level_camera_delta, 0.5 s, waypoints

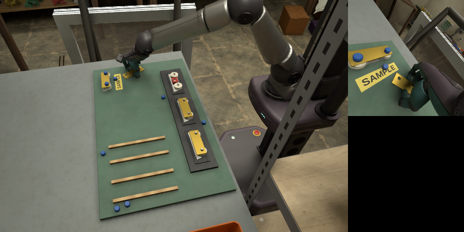R -175 726 886, 0 100 0, -63 0 77, 16, tips 17 25 106, 18 68 108, 6 44 71, -10 40 63, -21 39 57. Base. Camera 737, 1 75 66, 100 -1 0

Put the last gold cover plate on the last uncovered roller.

R517456494500521500485t501506498i501493497m500500495r500500495l501501497
